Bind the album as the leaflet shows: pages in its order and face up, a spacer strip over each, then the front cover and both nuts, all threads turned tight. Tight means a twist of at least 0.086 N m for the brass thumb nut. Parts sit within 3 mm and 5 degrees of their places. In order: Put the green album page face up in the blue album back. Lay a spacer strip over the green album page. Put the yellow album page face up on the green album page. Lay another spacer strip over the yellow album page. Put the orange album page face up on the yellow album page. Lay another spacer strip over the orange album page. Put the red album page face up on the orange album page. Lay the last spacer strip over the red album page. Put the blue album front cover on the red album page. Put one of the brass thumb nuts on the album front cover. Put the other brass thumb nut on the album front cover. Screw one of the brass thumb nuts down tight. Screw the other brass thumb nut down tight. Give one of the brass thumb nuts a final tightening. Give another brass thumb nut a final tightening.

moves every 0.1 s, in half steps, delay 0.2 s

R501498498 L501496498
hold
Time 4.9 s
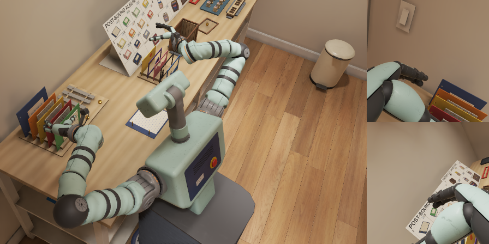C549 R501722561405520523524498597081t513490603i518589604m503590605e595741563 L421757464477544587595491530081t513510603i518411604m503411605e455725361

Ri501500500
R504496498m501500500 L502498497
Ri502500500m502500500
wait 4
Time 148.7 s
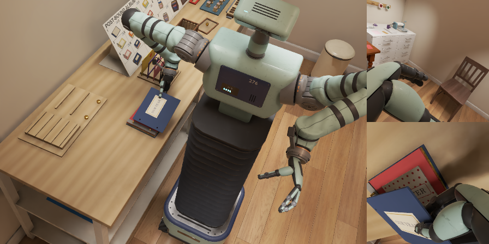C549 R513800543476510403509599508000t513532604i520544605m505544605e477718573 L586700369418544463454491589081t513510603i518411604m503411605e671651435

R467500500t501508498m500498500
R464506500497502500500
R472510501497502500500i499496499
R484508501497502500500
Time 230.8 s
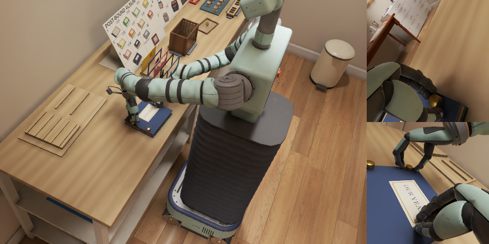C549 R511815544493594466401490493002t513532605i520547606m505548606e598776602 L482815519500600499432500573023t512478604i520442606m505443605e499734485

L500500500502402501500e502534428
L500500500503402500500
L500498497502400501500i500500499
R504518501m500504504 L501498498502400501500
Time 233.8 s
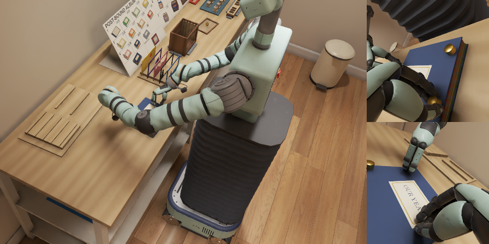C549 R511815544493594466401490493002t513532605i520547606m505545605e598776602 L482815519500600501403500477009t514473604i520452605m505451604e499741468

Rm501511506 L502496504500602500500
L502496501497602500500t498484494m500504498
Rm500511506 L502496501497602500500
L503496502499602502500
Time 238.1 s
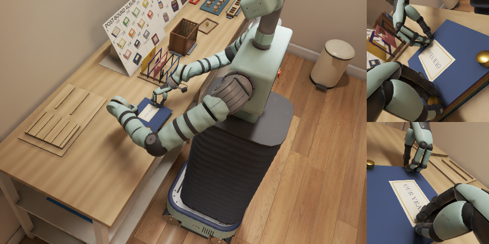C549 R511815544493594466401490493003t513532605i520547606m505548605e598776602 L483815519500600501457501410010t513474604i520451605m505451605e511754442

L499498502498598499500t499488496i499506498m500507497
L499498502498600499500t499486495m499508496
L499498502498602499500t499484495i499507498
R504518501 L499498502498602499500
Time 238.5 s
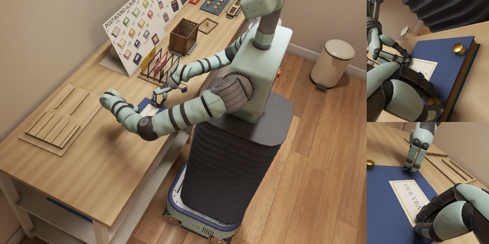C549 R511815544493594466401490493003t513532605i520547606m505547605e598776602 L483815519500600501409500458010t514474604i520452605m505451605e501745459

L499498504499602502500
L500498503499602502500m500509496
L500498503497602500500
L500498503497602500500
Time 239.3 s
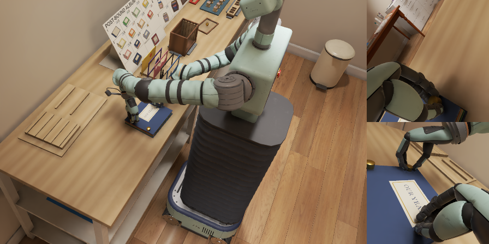C549 R511815544494594466401491492002t513532605i520547606m505546605e598776602 L482815519500600500448500586009t514473604i520452605m505451605e498732486

Rm501510506 L503498502500602500500
Rm501511506 L504498501500596500500t498489496i499505498m500507497
L504498501500564500500t499496499i500502499m500502499
Lt500501500i500499500m500499500
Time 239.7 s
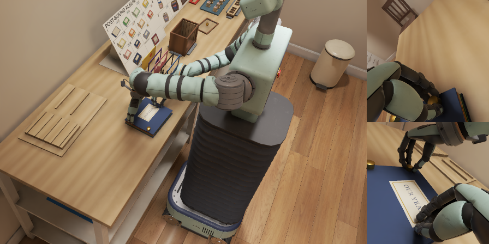C549 R511815544494594466401491493002t513532605i520547606m505545605e598776602 L482815519500600500523500597009t514473605i520452605m505451605e497726488

Rm500512505 L502498501500468500500t500501500i500499500m500499500
L502500501500422500500t500502500i499498500m500498500
Rm500512505 L500500500500402500500t500502500i500498500m500498500
L500500500501400498500t500505500i500493500m500494500
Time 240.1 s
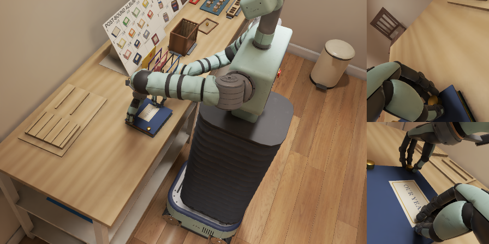C549 R511815544494594466401491493002t513532605i520547606m505546605e598776602 L482815519499600500521500598013t514475605i521450606m505449606e496723488

Rm501513506 L501498498501400498500t500503500i500493500m500494500
L501498498500400500500t499502500m500494500e508536483
L501500498500400500500t499500500i499498500
L500500497500402500500m500500499
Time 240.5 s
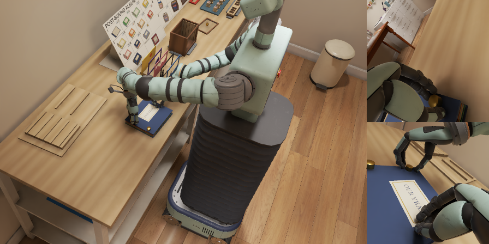C549 R511815544494594466401491493002t513532605i520547606m505546605e598776602 L482815519500600500447500585023t514479605i521443605m505443606e498731488

L498500499500402500500i500501500m500501500
Rm500513506 L498500499502400501500t500499500
L500500497502400501500
L500500497502400501500
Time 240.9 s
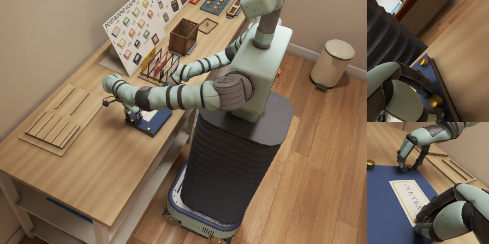C549 R511815544494594466401491493002t513532605i520547606m506546605e599776602 L483815520500600499401500514023t512479605i520443605m505442605e499739476

L500500497502400501500
Rm500513506 L498500499503400500500t501497500i500503500m500503500e537548400
L498500499503400500500t500495500i500506500m500505500
Rm500514506 L500498500502406501500t500495500m500505500
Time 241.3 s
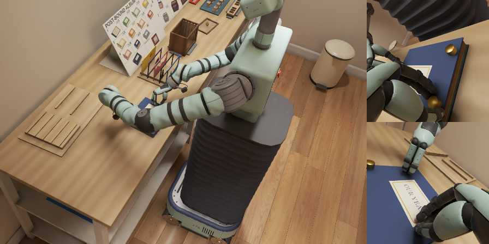C549 R511815544494594466401491493002t513532605i520547606m505546605e599776602 L483815519500600499414500449022t512478605i520443605m505443605e501744460

L500498500503438502500t500495500i500506500m500505500
L500498503503472502500t500495500i500506500m500505500
Rm501514506 L500498503502490501500t501499499i499502499m500501499
Lt501492497i499503498m500503498
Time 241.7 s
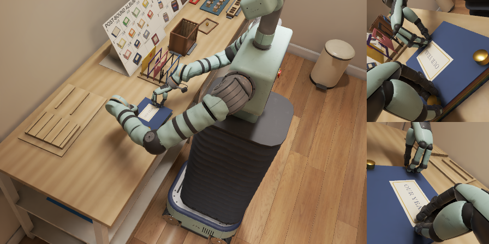C549 R511815544494594467401491493002t513532605i520547606m505547605e598776602 L482815519501600500455500410013t512474605i521449606m505447606e509752443

L499500502t502486495i498505497m500505497
Lt502487496i499505498
L499498502500508500500i499506498
L500498503500544500500t501487496m499506498
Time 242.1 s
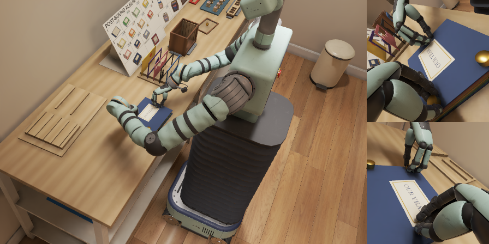C549 R511815544494594467401491493002t513532605i520547606m505547605e598776602 L482815519500600500458500409011t513473604i520450605m505448605e510753442

L500498503499580502500t501485495i498507498m499507497
L499498502500598500500t501484494
L500498503498602499500
L500498503497602500500t500484495i499507498
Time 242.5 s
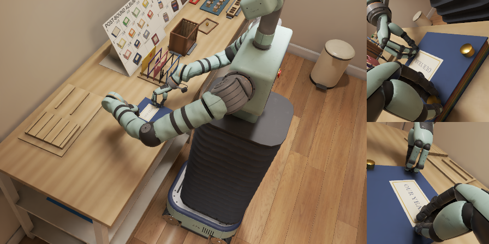C549 R511815544494594467401491493002t513532605i520547606m505546605e599776602 L482815519500600500425500434010t513472604i520451605m505450605e505749449

L502498501499602502500
Rm501514506 L502498501500602500500t498485495
L502498501498602499500
L502498501497602500500t496485494
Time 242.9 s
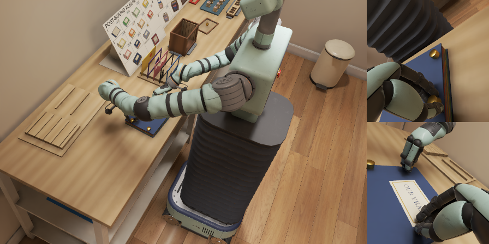C549 R511815544494594467401491493002t513532605i520547606m505546605e599776602 L482815519500600501401500515009t515472604i520451605m504450604e498738475

L502498501499602502500
L502498501500604500500
Rm501515506 L502498501498604499500e499476522
L503498500499602502500
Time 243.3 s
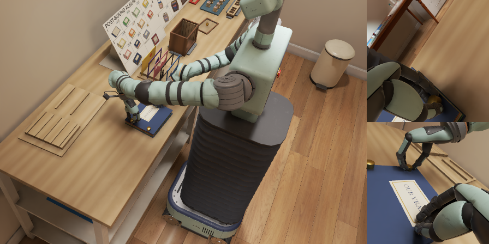C549 R511815544494594466401491493002t513532605i520547606m506547605e599776602 L482815519500600501432499574009t514472604i520451605m504450605e499734485

L503498500499602502500
Rm500515506 L501498498500602500500
L501498498500596500500t498488496i499505498m500504498
L503498500498564499500t500496499i500502499m500501499
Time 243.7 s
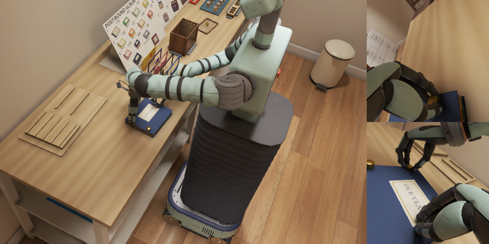C549 R511815544494594466401491493003t513532605i520547606m506547605e599776602 L482815519499600500504500600009t513472604i520451605m504450605e497728488

Rm500514506 Lt500501500i500499500m500499500
L501498498501468498500t500502500i500499500m500499500
L500498497501422498500t500502500i500498500m500499500
L501498498500404500500t500502500i500498500m500498500
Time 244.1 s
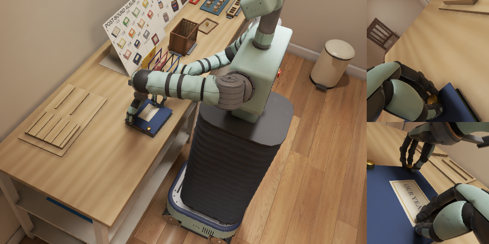C549 R511815544494594466401491493003t513532605i520547606m505547605e599776602 L482815519500600500537501593012t514473604i520449605m504448605e496723488

L500498500500400500500t500504500i500495500m500496500
L498500499500400500500e512540491
L500500497500400500500m501497500
L500500497500400500500t500501500
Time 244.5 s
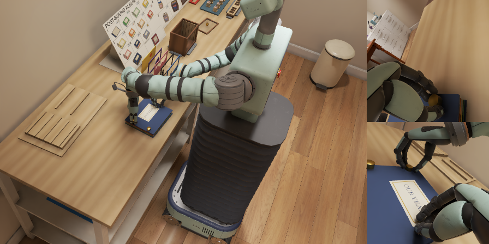C549 R511815544494594466401491493003t513532605i520547606m505547605e599776602 L482815520500600500456500590020t513477604i520445605m504445605e499731488

Rm501514506 L498498499502400501500
L498498499502400501500
L500500497501402498500
L501500498503400500500
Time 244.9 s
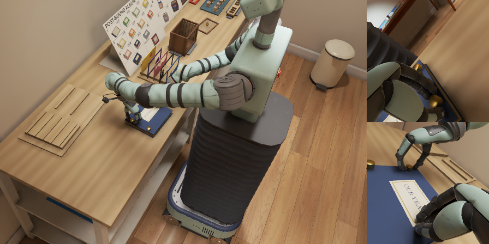C549 R511815544494594466401491493003t513532605i520547606m505547605e599776602 L482815519500600499409500542022t513478604i520444605m505444605e499736483

L498500499502400501500
L498500499502400501500
L500500497502400501500i500499500m500499500e537546400
L498500499502400501500
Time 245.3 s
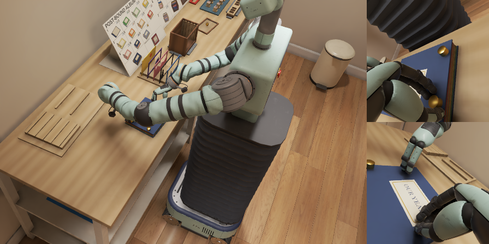C549 R511815544494594466401491493003t513532605i520547606m506547605e599776602 L482815519500600499410500457022t513478604i520444605m505444605e501744460

L500498500502406501500i499498500
L502498501503438502500
L500498503503470502500
Rm500513507
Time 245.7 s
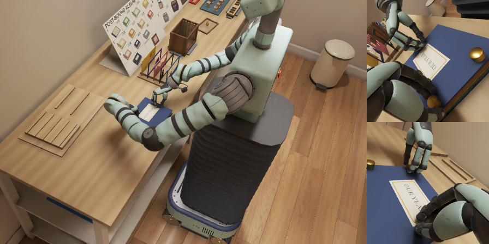C549 R512815544494594467401491493003t513532605i520547606m506547605e599776602 L483815519501600499451499413023t513479604i520443605m505443605e508751446

L499498502i500501500
hold
Rm500514506
hold
L499498502
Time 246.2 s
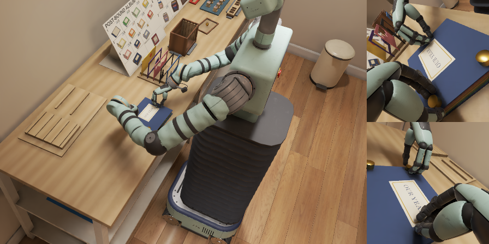C549 R511815544494594466401491493002t513532605i520547606m505546606e598776602 L482815519500600500458500409023t513479604i520443605m505443605e510753442

Lt500497500i500502500m500502500
L499498502t500495500i500504500m500504500
Li500504500m500504500
Rm501515506 Lt500496500i500504500m500504500
Rm501515505 Lt499500500i500505500m500504500
Lt500501500m500504500
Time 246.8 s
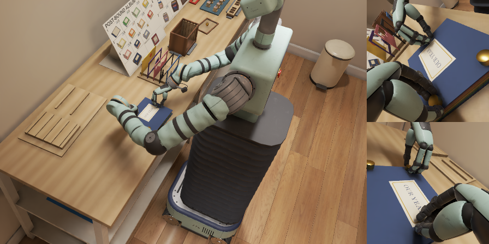C549 R511815544494594466401490493002t513532605i520547606m505546606e598776602 L482815519500600500458500409016t513475605i520447605m505446605e510753443

Li501500500m500504500
Li500499500m500505500
Lt500494499i500503499m500502499
R503518500 Lt501486496i499508498m500505497
Lt501486496
L500500500t501489496i499506498
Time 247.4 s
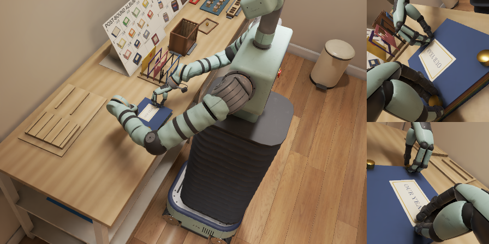C549 R511815544494594466401491493003t513532605i520547606m505547605e599776602 L482815520500600500457500409014t513476605i520448606m506451606e510753443

L500500500500506500500t501487496i498507498m499505498
L500500500500546500500t501485495i498508497m499506497
L500500500500588500500
Rm501513506 L499500502500606500500t502483494i499508497m500507497
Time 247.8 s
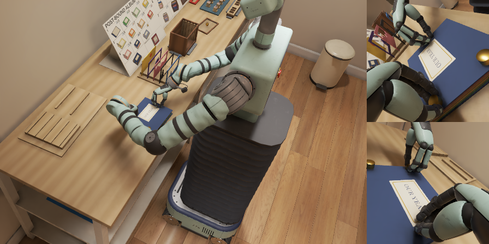C549 R512816544494594466401491493003t513532605i520547606m505547605e599776602 L482815520500600500456500410010t513473604i520450605m506451605e510753443

R500520500 L499500502498608499500t502480493i499509497m500508497
L499500502497610500500t501479492i498510496m500509496
Rm501514507 L500500500499610502500
Rt500501500 L498500499500610500500t499479492
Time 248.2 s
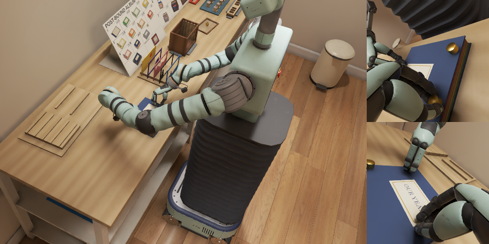C549 R511816544493594466401490493003t513532605i520547606m506547605e599776602 L482815520500600501407501464009t515473604i520451605m505451605e500743462

R503518500 L498500499497602500500i498511496
Rm500514507 L497498500497564500500
hold
hold
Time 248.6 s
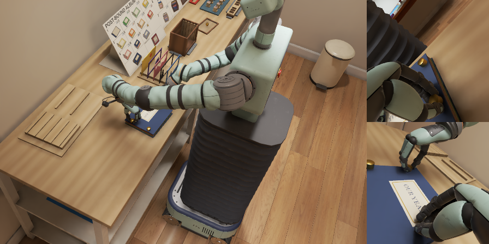C549 R511815544493594466401490493002t513532605i520547606m506547605e598776602 L482815520501600501410500543009t515472604i520450605m506451605e499736482

hold
L498500499500548503500
L498500499500586503500
L497500500500562500500
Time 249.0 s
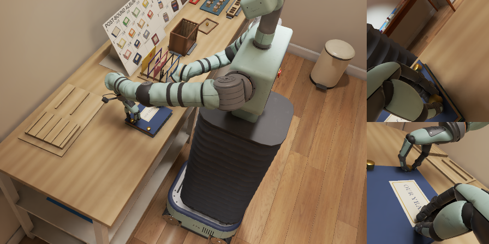C549 R511815544493594466401490493001t513532605i520547606m505546605e598776602 L482815520501600500414501551009t515472604i520450605m506451605e499736485

Lt499480492
hold
hold
R503518500 L497500500502548501500e496492499
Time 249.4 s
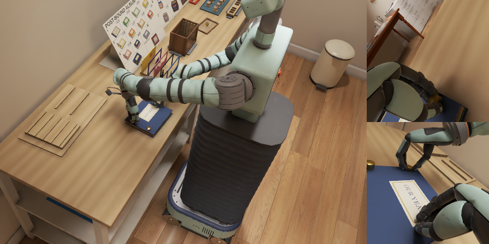C549 R511815544493594466401490493002t513532605i520547606m505547606e598776602 L482815520501600500442501582009t514472604i520450605m506451605e499732488

L497500500502586501500
L497500500499562502500
Rm501514505
hold
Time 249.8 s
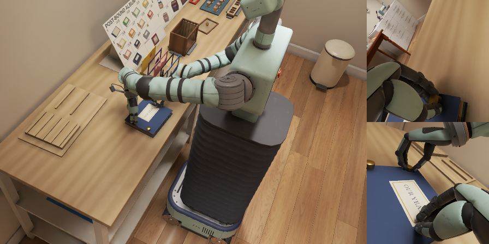C549 R511815544493594466401490493002t513532605i520547606m505547606e598776602 L482815520501600500471501596009t513472604i520450605m506451605e498730489

hold
L497498500503548500500
L497498500503586500500
Rm500513505 L498498499502560501500
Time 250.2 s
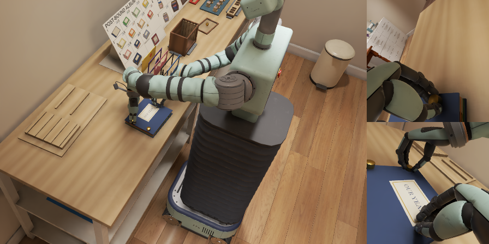C549 R512815544494594466401491493002t513532605i520547606m506547605e599776602 L482815519500600499481501598009t513472604i520450605m506451605e498729489

L499498502502522501500
Rm500512505 L499498502
hold
L499498502500506500500
